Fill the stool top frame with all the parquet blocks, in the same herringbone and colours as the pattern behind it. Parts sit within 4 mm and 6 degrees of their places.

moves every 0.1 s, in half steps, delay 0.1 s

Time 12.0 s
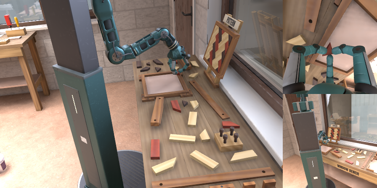C529 R536656586500600499400500491015t500483636i513507636m486508637e456612564

hold
hold
hold
R503508503 B500500500
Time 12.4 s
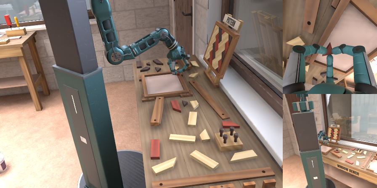C529 R535655584500600500400500492015t500483636i513507636m486508637e456612564

R501512502
R500512500
R501510502
R501508504
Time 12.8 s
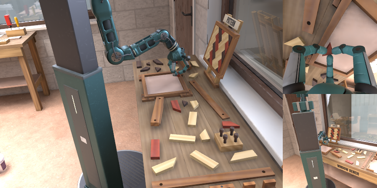C529 R535657585500600500400500492015t500483636i513507636m486508637e456612564

hold
R502502499
hold
hold
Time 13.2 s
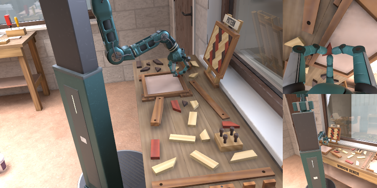C529 R536658585500600500400500492015t500483636i513507636m486508637e456612564

hold
hold
R499504498503502503500
R500510494504502507500
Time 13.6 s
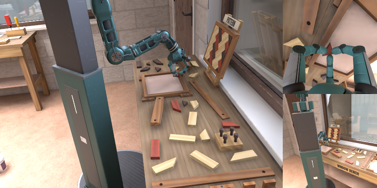C529 R536658585500600500400500492015t500483636i513507636m486508637e456612564

R501514489504502507500
R502514491504502505500
R500514494
R501512498501500502500
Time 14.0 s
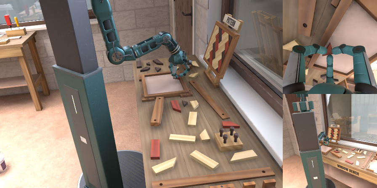C529 R536661583495600503400496493015t500483636i513507636m486508637e457612564

R498518501
R500522500
R500520500
R502510499
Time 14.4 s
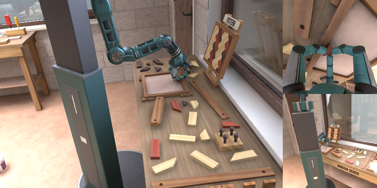C529 R536665583495600503400495493015t500483636i513507636m486508637e458612564

R504504501
R506500500
R504500501
Ri499499500m501498499
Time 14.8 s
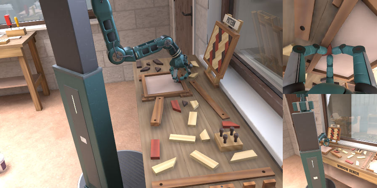C529 R537666583494600503400495493015t500483636i513507636m486508637e458612564

Rt500501500i500499500m500499500
Rt500499500i501500500m499500500
Rt500498500i501501500m499501500
Rt500497500i502501500m498501500
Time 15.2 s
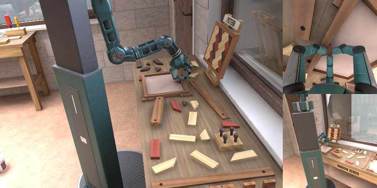C529 R537666583495600503400495493016t500482636i513508637m486508637e458612564

Rt500497500i505503500m496502500
Ri504502500
hold
hold
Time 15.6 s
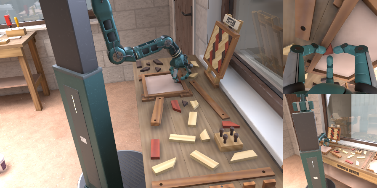C529 R537666583495600503400495493024t500479636i517510637m482510637e458612564

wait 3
R499486502
R497472505500502500500
R493456519500510500500
R484448533498518501500t500498501i502501500m498501500
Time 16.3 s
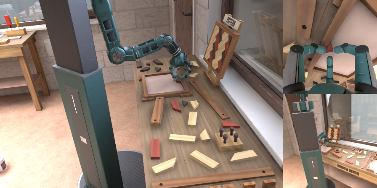C529 R536663584495600503400495493025t500479636i518510637m482510637e458612564

R473448559496528499500t500495501i505503500m495503500
R462454579496538499500
R457464593498544499500
R455476598498548499500
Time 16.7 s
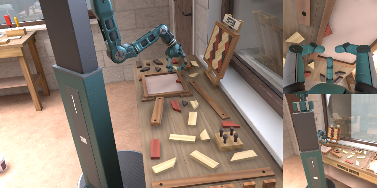C529 R531653595496600502401496513033t500475637i521512637m478512637e459611567

R453488600498548499500
R453498600498548499500
R455508600498548501500
R457518597500548500500
